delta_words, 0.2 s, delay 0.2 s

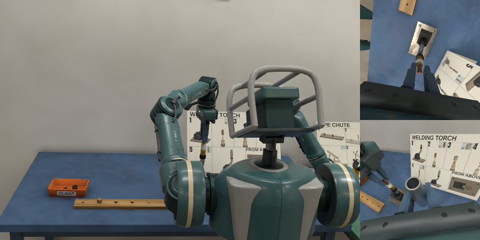R 296 470 1651, -51 54 67, 79 -1 61, 25. L 122 531 1646, 0 100 0, -22 0 98, 18. Base. Camera 766, 1 27 96, 100 -5 0

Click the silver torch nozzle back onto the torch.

R right 0 close 25 L right 1 down 1 ccw 28 close 18
